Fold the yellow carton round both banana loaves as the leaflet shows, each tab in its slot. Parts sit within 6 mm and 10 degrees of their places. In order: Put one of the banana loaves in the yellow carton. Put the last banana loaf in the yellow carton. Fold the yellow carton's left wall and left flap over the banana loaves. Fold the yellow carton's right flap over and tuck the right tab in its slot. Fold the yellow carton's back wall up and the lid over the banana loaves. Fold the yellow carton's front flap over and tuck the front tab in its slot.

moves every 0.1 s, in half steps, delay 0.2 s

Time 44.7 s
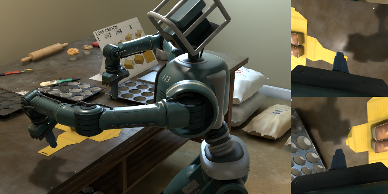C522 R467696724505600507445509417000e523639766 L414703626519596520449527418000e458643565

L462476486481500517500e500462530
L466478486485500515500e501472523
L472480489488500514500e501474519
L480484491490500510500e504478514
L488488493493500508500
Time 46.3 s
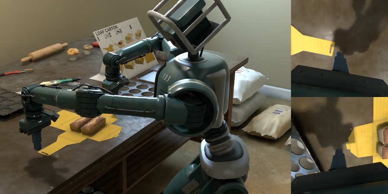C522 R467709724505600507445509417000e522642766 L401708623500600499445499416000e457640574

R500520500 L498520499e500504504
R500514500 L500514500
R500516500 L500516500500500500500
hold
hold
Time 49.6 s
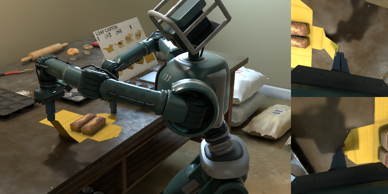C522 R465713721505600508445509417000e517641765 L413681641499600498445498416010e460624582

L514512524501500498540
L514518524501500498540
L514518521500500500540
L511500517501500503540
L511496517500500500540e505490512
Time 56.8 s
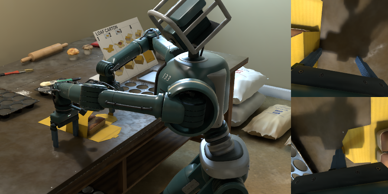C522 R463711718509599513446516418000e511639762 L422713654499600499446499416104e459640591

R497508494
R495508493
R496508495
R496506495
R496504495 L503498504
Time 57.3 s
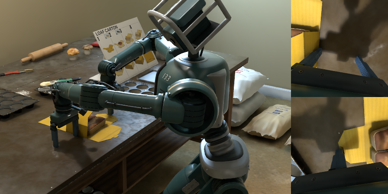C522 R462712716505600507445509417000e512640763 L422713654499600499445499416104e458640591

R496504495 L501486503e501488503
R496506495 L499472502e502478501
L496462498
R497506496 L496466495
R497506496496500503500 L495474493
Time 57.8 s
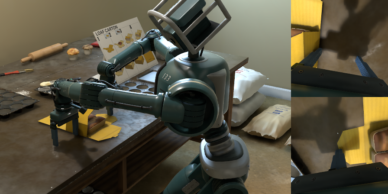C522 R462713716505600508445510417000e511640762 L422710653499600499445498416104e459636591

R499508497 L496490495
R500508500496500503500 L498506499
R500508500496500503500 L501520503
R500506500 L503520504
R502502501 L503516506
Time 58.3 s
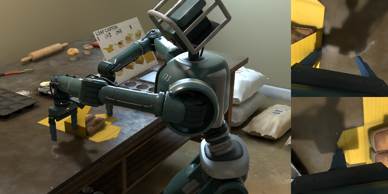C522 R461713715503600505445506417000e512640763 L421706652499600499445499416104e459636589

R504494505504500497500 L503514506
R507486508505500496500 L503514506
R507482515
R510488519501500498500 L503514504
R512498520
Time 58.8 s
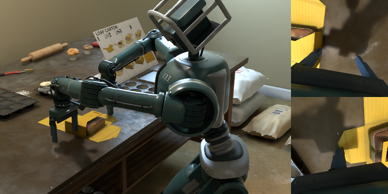C522 R462711716504600507445508417000e514640763 L421707653499600500445500416104e459636590

R509508516
R506520510
R499524502
R493516492
R490504485
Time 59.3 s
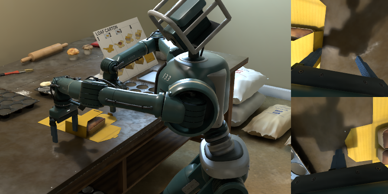C522 R465712720505600507445509417000e517641764 L422708654500600501445500416104e459637590

R493502487
hold
hold
hold
R497502496
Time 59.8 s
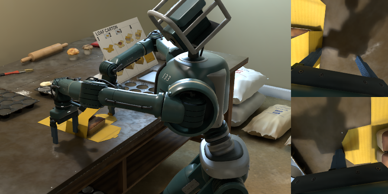C522 R463713718505600507445509417000e514641764 L422709654499600499445499416104e459637590

R496502495
R496502495
hold
hold
hold
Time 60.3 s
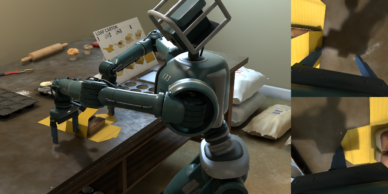C522 R463713717505600507445509417000e513641763 L422709654499600499445499416104e459637590

L499494497
L497488494
L491482491
L492484489
L494488490
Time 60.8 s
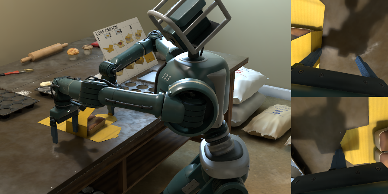C522 R463713717505600507445509417000e513641763 L421707653499600499445499416104e459636589

L495496493
L496506498
L499514502
L503516504
L504516505
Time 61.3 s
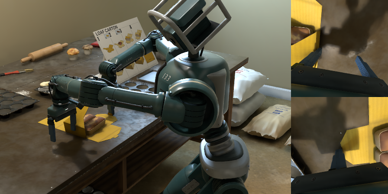C522 R463713717505600507445509417000e513641763 L420706651499600499445499416104e458636589

L504514505
L503514504
R496502498 L502514501
hold
hold
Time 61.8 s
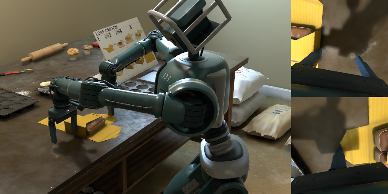C522 R463713717505600507445509417000e513641763 L421708653499600501446500416104e458637589

hold
hold
R496496498
R497492496
R497486496
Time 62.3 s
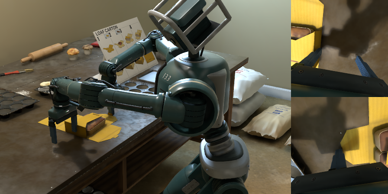C522 R463713717505600507445509417000e513641763 L421708653500600501445501416104e458637589

R497482496
R496478495
R494478494
R493476492
R491474491
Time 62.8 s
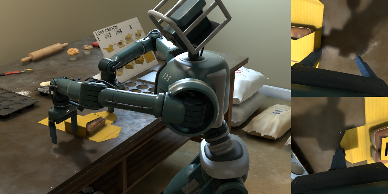C522 R463709717505600507445509417000e513640763 L421708653500600501445501416104e458637589

R489472487
R490474485e488480493
R494484494e496488498 Le502496508
R502498505
R509518516
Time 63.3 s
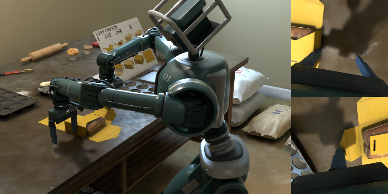C522 R461703714505600507445509417000e511637762 L421708653500600501446501416104e458637589

R512534520
R509540516
R504536509
R498522499
R493506492
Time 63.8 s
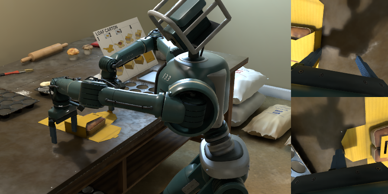C522 R463710718505600507445509417000e515640764 L421708653500600501446501416104e458637589

R492490489
R493482492
R492482489
R491486488
R490492485
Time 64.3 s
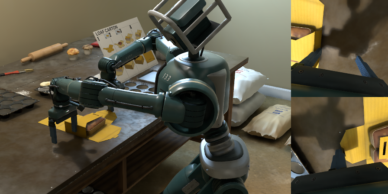C522 R462708716505600508445509417000e513639763 L421708653500600501445501416104e458637589

R488496484
R485500481
R485502481
R485504482
R486504483
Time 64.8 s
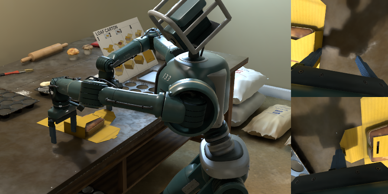C522 R461707714506599508445510417000e509638761 L420708652499600500446500416103e458636589

R491496488
R493484492
R489476487
R485472481e484480491
R483472477
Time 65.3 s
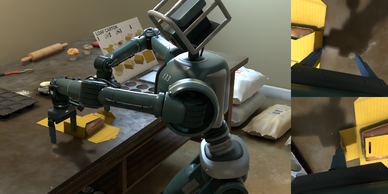C522 R458704710505600507445509417000e506637760 L420708652499600500446500416103e458636589

R482476474
R482482474
R483488477
R489496487
hold
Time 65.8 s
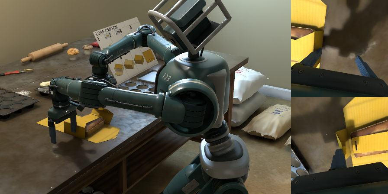C522 R454698704505600507445509417000e500633756 L420708652499600500446500416104e458636589

hold
hold
hold
hold
hold
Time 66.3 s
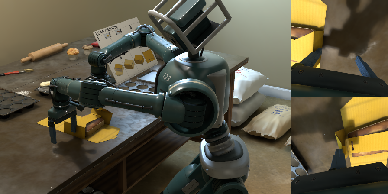C522 R454698703505600507445509417000e499633756 L420708652499600500446500416104e458636589

hold
hold
hold
L499494497
L497486494
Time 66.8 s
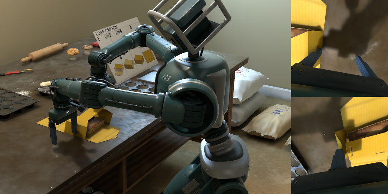C522 R453698703505600507445509417000e499633756 L421709652499600499446499416104e459637590

L495482493
L493484492
L492490489
L491494491
L496504495
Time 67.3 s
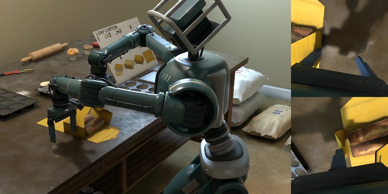C522 R453698703505600507445509417000e499633756 L420706650499600499445499416104e458635588

L500514500
L504518502
L503516504
L503514504
L502514501
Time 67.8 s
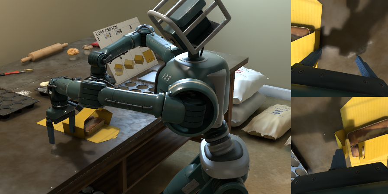C522 R453698703505600507445509417000e499633756 L419707650499600500446499416104e458636588

hold
hold
L500512500
hold
hold
hold
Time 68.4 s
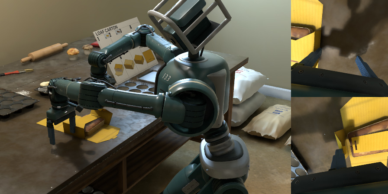C522 R453698703505600507445509417000e499633756 L419708651500600501445501416104e458637588

hold
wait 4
R492498489
R486496479
R482496474
R483500477
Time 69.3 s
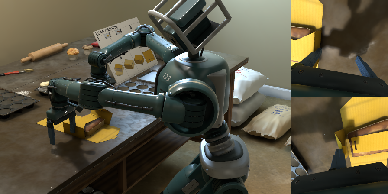C522 R453698702505600507445509417000e497632754 L420708651500600501445501416104e458637588

R485502481
R488504484
R492506489
R493508492
hold
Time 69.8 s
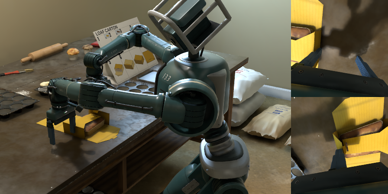C522 R449698697505600507445509417000e492632751 L420708651500600501445501416104e458637588

hold
R499504502
hold
hold
hold
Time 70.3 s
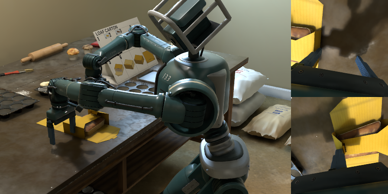C522 R449699696505600507445509417000e492632751 L420708651500600501445501416104e458637588

hold
hold
R498504499
R496508498
R496510495 L499508497
L499506497
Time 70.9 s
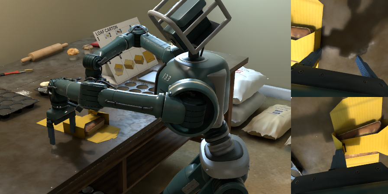C522 R449699696505600507445509417000e491632750 L420708651500600501445501416104e458637588

R498506499 L501504498
L500500500
R498502499 L500496500
L500494500
L500494500
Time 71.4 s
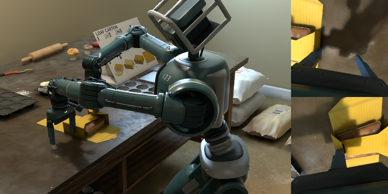C522 R448700695505600507445509417000e491632750 L419708650500600500446500416104e458637588

R498502499
R498502499504500497500 L500498500
R499504502506500497500
R499504502
hold
